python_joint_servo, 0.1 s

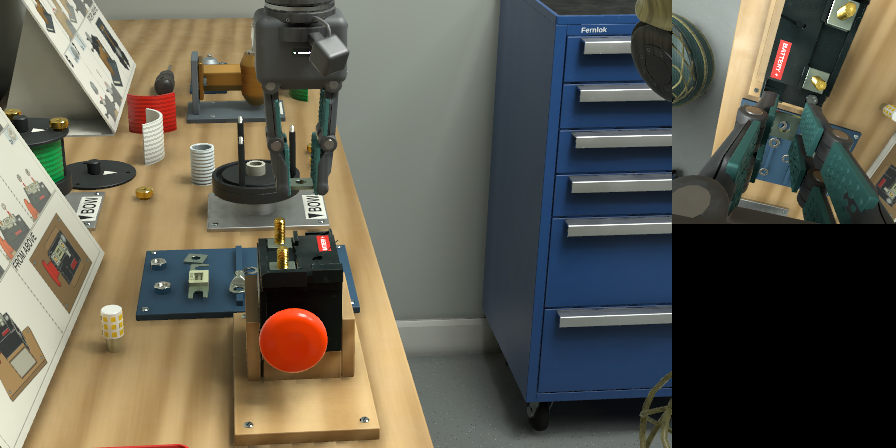R joints 155 -6 11 98 2 -56 -55, 731 -72 175, 0 0 -100, 92 -40 0, 22. Torso joints 523. Camera 1192 809 525, -46 -81 -38, -87 49 0
arm.servo_j([2.706, -0.111, 0.187, 1.715, 0.026, -0.976, -0.958])
arm.gripper.move(0.022)
torso.move(0.523)

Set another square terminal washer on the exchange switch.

arm.servo_j([2.652, -0.138, 0.194, 1.611, 0.036, -1.020, -0.926])
arm.gripper.move(0.000)
